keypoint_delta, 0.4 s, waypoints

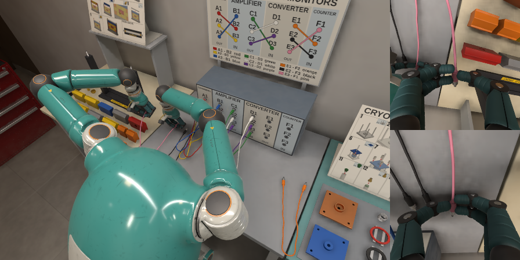R -178 851 807, 7 99 10, -84 0 55, 4, tips 0 -15 129, 12 6 129, -12 6 130. L -310 755 807, 5 99 11, -92 1 38, 4, tips 0 11 129, 12 -9 130, -12 -10 131. Base. Camera 868, -7 74 67, 100 10 0

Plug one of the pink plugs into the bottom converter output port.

R499482500497500502504501497t500511495i500493497m500490495 L500500500505499498496499502t500489493i500510495m500511494 B500500500
